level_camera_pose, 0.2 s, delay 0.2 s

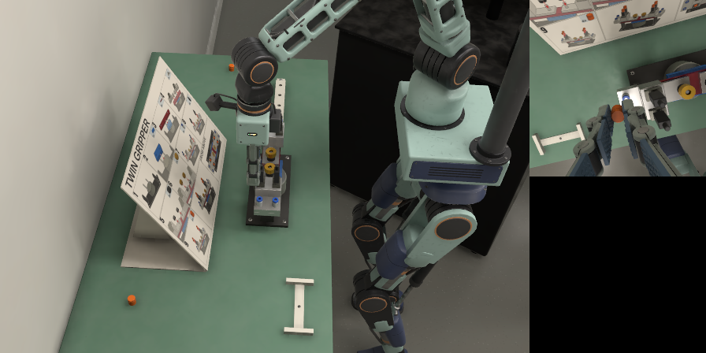R -10 938 895, 0 100 -1, 6 1 100, 15. Base. Camera 1144, 1 73 69, 100 -1 0
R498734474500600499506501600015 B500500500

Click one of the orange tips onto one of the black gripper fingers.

R501732488500600500506500600008
